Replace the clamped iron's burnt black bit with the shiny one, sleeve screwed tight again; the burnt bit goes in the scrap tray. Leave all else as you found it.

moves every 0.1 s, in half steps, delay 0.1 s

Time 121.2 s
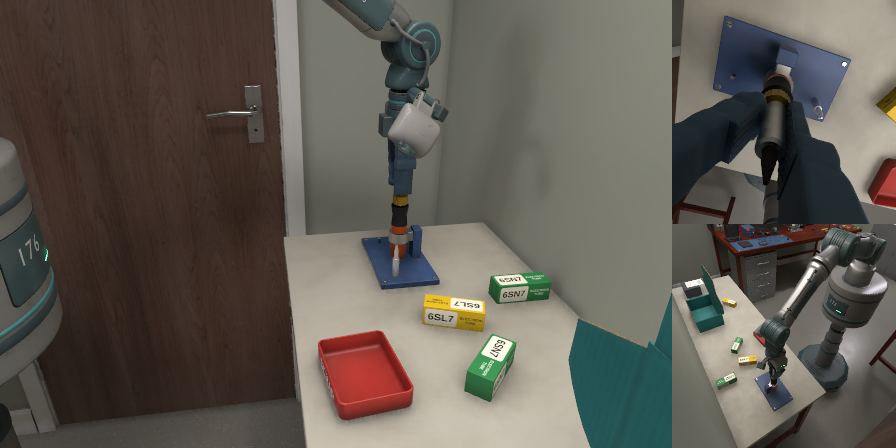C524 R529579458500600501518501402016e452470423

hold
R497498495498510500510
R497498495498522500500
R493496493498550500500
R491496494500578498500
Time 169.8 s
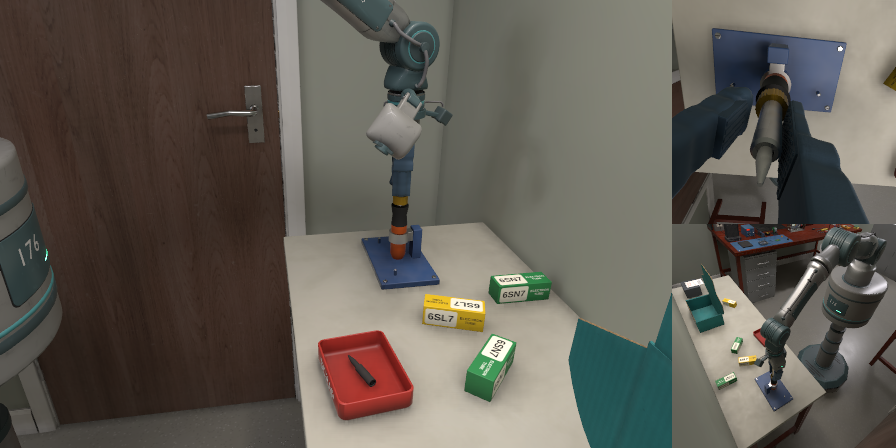C524 R529580457499600500503500400026e452470423

R498496502500482500500
R498496500500498498500
R498496498
hold
R498496498500502500474
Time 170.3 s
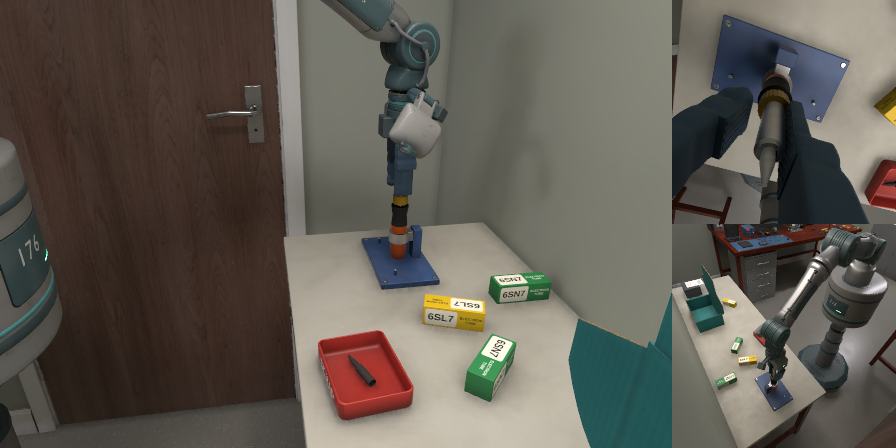C524 R529580458500600500518500402026e452470424

R496498497500506500500
R496498499500514500500
R494496499500540500500
R492496498500570500500
R492496500500596500500
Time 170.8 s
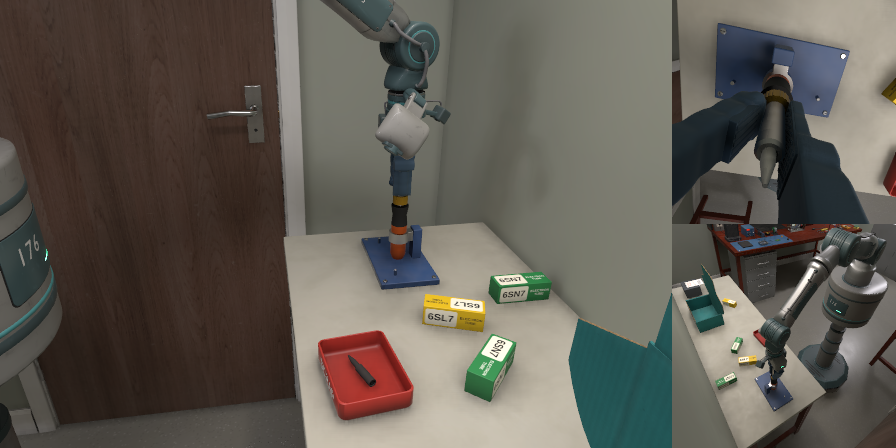C524 R529580458500600500498500400016e452470424

R492496500498612500500
R491496502498618500500
R491496502498620500500
R493496505500620500500
R495496505500620500500
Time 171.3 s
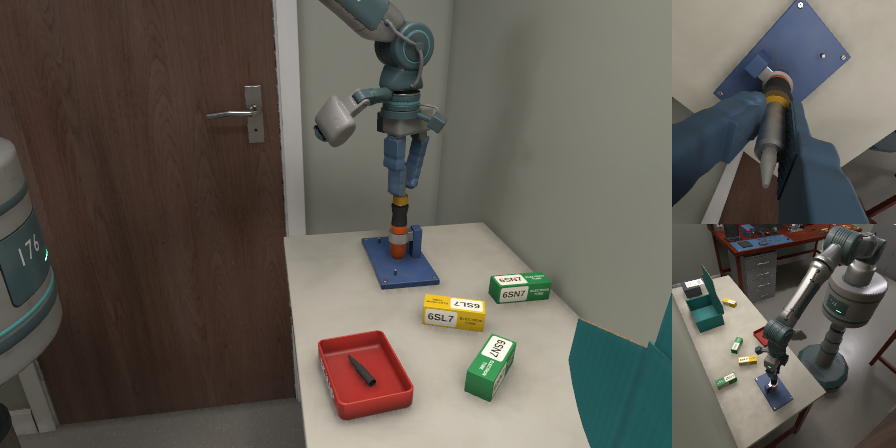C524 R527580459500600500414500449016e451468424

R495496505500620500500
R497496505500620500500
R499496504500620500500
R499496504500620500500
R502496502500620500500
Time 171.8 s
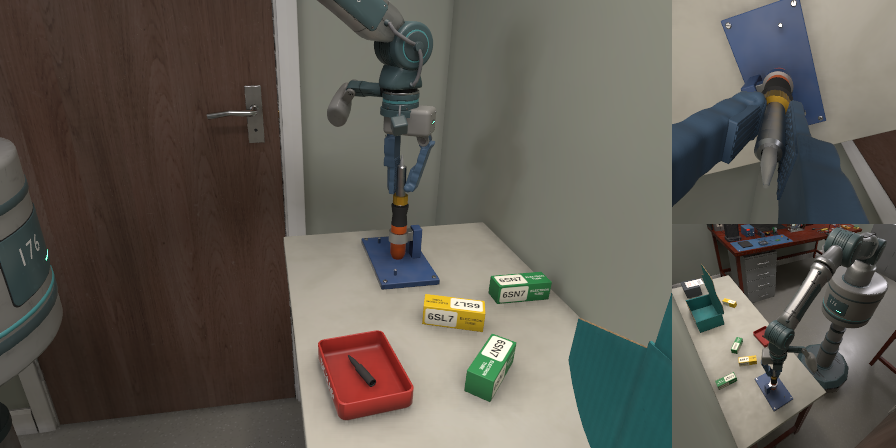C524 R527580461500600500414500551016e451469425

R502496500500620500500
R504496501500620500500
R504496499500620498500
R505496497500620498500
R503496495500620498500
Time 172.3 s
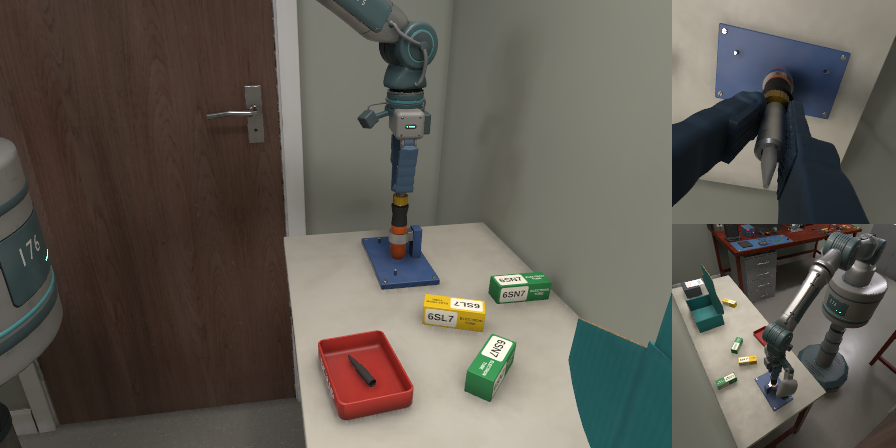C524 R529580462500600500504500600016e452472426

R503496495500620498500
R502496492500620498500
R502496492500620498500
R500496492498620498500
R498496491498620500500
